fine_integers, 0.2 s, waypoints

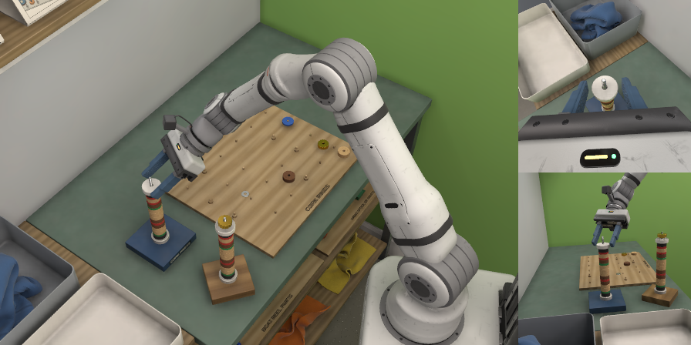R 656 -160 1024, 63 44 -64, 57 -82 1, 53. Base. Camera 242 740 2175, 13 -64 -76, -98 -20 0
65555,-15971,102426,-25160,-7970,-11820,5259,0,0,0

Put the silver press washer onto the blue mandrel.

63966,-17113,102499,-25164,-7970,-11836,5259,3,-1,0
